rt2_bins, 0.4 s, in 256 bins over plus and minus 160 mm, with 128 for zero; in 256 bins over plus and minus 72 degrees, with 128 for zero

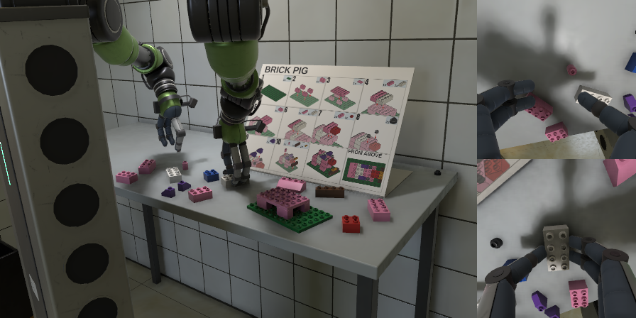R 321 115 766, 0 -1 -100, -21 -98 1, 25, tips 0 -20 145, 12 22 147, -12 22 147. L 277 339 803, 0 0 -100, -12 -99 0, 53, tips 0 36 133, 12 -35 134, -12 -34 134. Base. Camera -265 -711 1138, 56 77 -31, 80 -60 -6

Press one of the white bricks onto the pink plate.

0 125 101 153 127 128 132 233 128 128 128 128 128 128 128 128 128 128 128 128 128 128 128 148 128 128 128 128 128 128 128 128 128 128 128 128
